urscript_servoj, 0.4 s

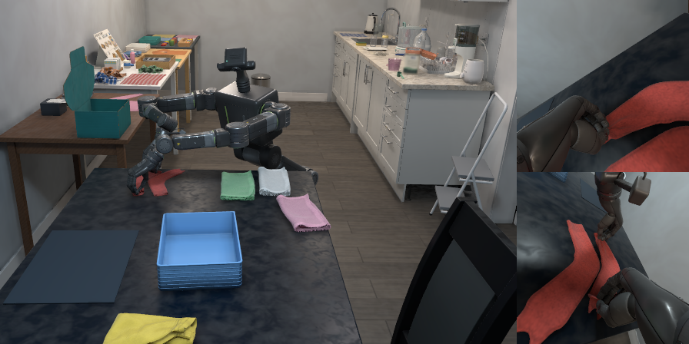R joints 98 39 -89 111 49 -72 67, 564 -91 774, 4 1 -100, 98 20 4, 0, tips 16 44 121, 20 58 124, 4 58 124, -13 58 121, -28 60 110. L joints 102 10 -92 46 84 -49 8, 754 33 774, 4 1 -100, -87 50 -3, 0, tips 16 -45 120, 21 -58 124, 4 -57 123, -12 -57 122, -28 -59 109. Torso joints 133. Base. Camera 1905 1647 1632, -71 -60 -37, -65 76 2
servoj([1.7189, 0.6731, -1.5499, 1.9412, 0.8625, -1.2483, 1.1741]) # right
rq_move(255) # right
set_thumb([0.016, 0.044, 0.121]) # right
set_index([0.020, 0.058, 0.124]) # right
set_middle([0.004, 0.058, 0.124]) # right
set_ring([-0.013, 0.058, 0.121]) # right
set_little([-0.028, 0.060, 0.110]) # right
servoj([1.7830, 0.1681, -1.6085, 0.7968, 1.4602, -0.8491, 0.1439]) # left
rq_move(255) # left
set_thumb([0.016, -0.045, 0.120]) # left
set_index([0.021, -0.058, 0.124]) # left
set_middle([0.004, -0.057, 0.123]) # left
set_ring([-0.012, -0.057, 0.122]) # left
set_little([-0.028, -0.059, 0.109]) # left
set_torso([0.133])
set_base([0.000, 0.000, 0.0000])

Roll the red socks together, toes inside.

servoj([1.7173, 0.6677, -1.5510, 1.9253, 0.8653, -1.2442, 1.1654]) # right
set_thumb([0.017, 0.054, 0.116]) # right
set_index([0.021, 0.049, 0.121]) # right
set_middle([0.004, 0.054, 0.123]) # right
set_ring([-0.013, 0.055, 0.121]) # right
set_little([-0.028, 0.057, 0.110]) # right
servoj([1.7801, 0.1638, -1.6079, 0.7890, 1.4624, -0.8519, 0.1375]) # left
set_thumb([0.017, -0.055, 0.117]) # left
set_index([0.020, -0.049, 0.121]) # left
set_middle([0.004, -0.054, 0.123]) # left
set_ring([-0.012, -0.055, 0.122]) # left
set_little([-0.028, -0.057, 0.109]) # left
